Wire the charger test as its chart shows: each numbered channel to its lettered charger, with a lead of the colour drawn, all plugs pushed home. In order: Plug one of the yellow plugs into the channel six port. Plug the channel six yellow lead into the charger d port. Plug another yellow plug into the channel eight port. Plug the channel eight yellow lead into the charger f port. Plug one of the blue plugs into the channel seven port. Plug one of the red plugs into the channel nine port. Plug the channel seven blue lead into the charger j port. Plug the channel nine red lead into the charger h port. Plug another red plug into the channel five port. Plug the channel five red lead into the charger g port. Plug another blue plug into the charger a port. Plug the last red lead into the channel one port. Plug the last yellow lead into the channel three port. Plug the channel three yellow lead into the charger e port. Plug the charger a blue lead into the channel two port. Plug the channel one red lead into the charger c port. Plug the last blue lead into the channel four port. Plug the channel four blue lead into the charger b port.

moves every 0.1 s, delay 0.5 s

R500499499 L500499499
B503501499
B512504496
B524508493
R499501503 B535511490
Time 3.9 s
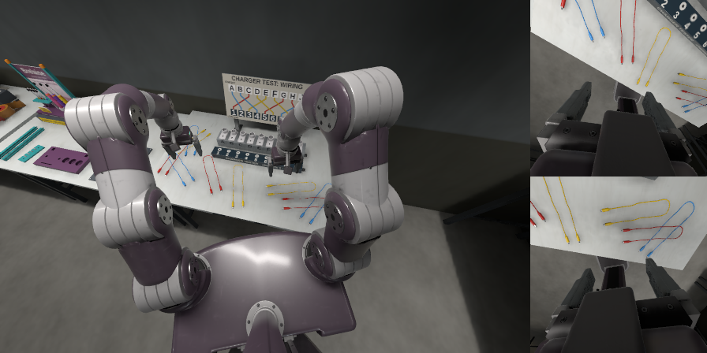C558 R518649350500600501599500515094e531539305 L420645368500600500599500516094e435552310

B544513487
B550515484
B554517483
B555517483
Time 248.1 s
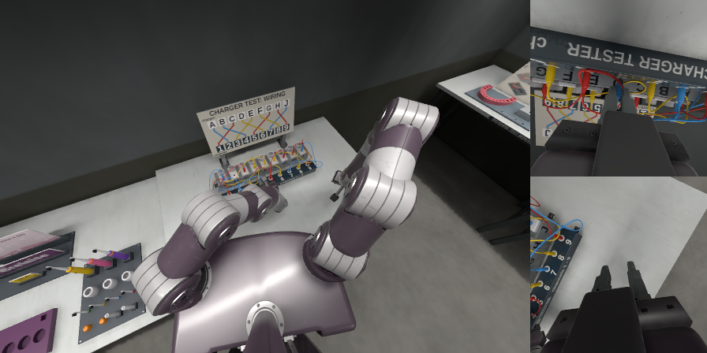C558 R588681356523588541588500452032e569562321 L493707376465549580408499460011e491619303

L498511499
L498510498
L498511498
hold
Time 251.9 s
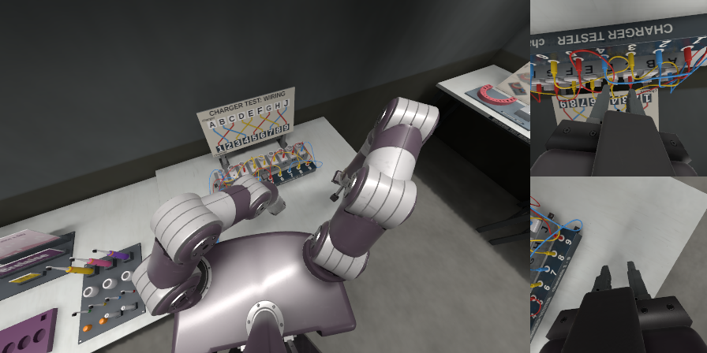C558 R588681356522588541588500452032e569562321 L486692364467557576407467484032e486594299

L469497486480524521500
L469497487481525520500
L469497487481526519500
L469497487481527518500
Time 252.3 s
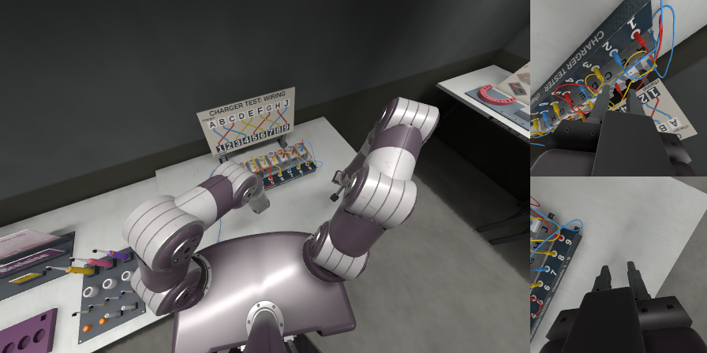C558 R588681356522588541588500452032e569562321 L472690358468567567427437528032e478585302

L468497486482527516500
L467497486482528515500
L466496486483529515500
L464496485484530514500
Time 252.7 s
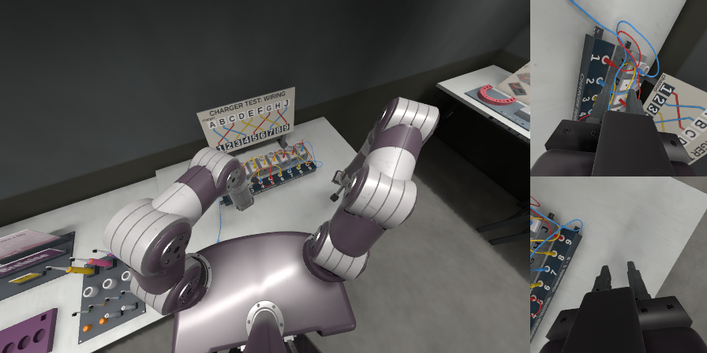C558 R588681356522588541588500452032e569562321 L458689353470576558468435568032e469577305

L462496484484531513500
L459495484485532512500
L452494482487532512500
L448493480489531511500
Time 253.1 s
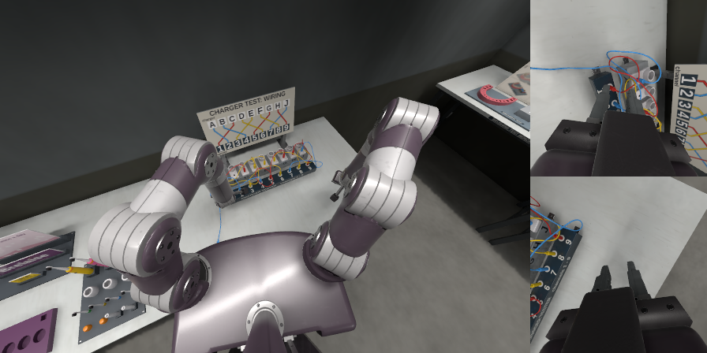C558 R588681356522588541588500452032e569562321 L444688347473584548517455588032e456571308

L451493481492525509500
L458494485495518508500
L475497491497509505500
L492499497
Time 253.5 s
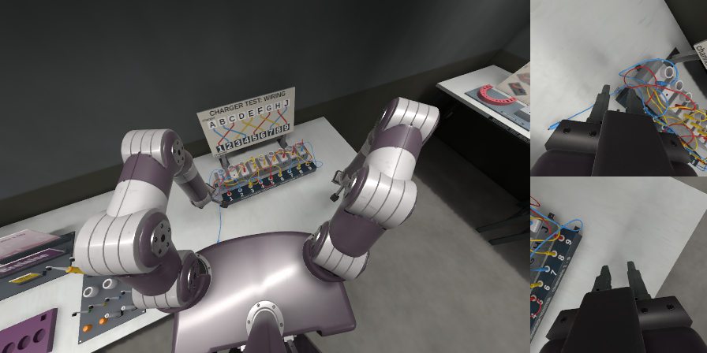C558 R589681356522588541588500452032e569562321 L427686340478589540565483574032e438566305

hold
hold
L500499499
hold
